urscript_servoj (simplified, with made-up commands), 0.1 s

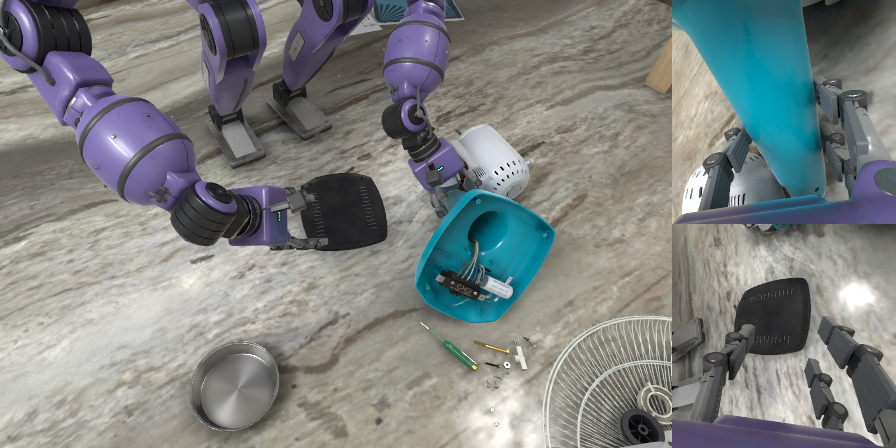R joints 43 39 -14 81 80 -74 134, 463 -131 159, -20 68 -70, 69 -41 -59, 68. L joints 47 29 -41 75 -34 -57 -128, 568 202 69, 63 31 -72, -20 -82 -53, 69. Torso joints 12. Camera 931 -348 778, -54 33 -78, 53 85 -1
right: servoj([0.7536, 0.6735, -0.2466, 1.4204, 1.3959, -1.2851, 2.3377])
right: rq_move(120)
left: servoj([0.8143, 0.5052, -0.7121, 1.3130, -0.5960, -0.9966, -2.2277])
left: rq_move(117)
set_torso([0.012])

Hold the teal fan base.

left: servoj([0.8145, 0.5052, -0.7128, 1.3142, -0.5937, -0.9981, -2.2332])
left: rq_move(156)
